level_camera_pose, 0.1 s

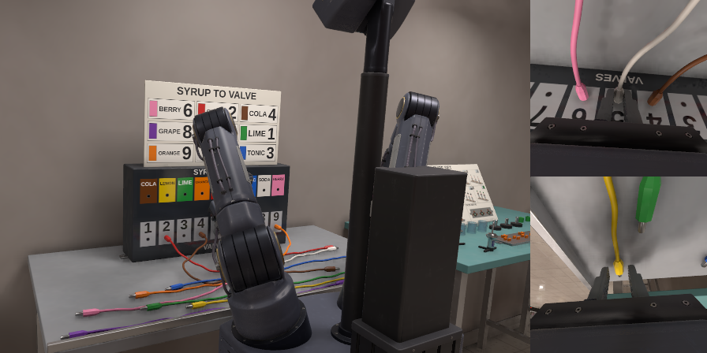R 454 450 1371, 46 85 27, -52 1 86, 29. L -129 396 1429, -27 86 44, -86 0 -51, 14. Base. Camera 475, 1 14 99, 100 -5 0
R614612593546585527448501586029 L468599607473586544414500449014 B500500500

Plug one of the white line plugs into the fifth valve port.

R613614593545585527448501586029 L467599609473585545414500449000
